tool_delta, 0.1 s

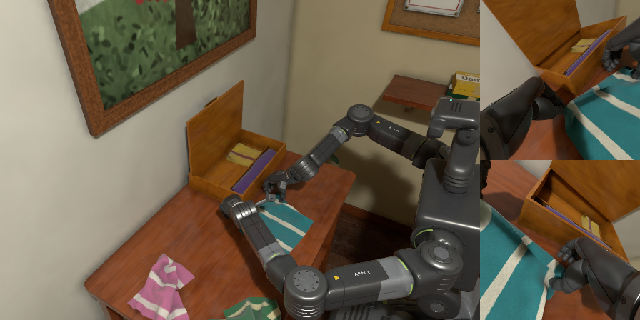R 138 966 996, -2 100 2, -73 -3 69, 49, tips 15 16 125, 21 80 125, 4 80 125, -13 81 122, -28 83 109. L -4 930 864, 9 95 28, 48 21 -85, 0, tips 10 -43 125, 19 -48 125, 3 -50 127, -12 -47 122, -28 -49 109. Camera 982, 0 62 78, 100 0 0

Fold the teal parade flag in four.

R498495501494500500499t501501500i500500500m500499500r500500500l500500500 L502505493500505501501t508476490i501513494m501509495r500500500l501500500
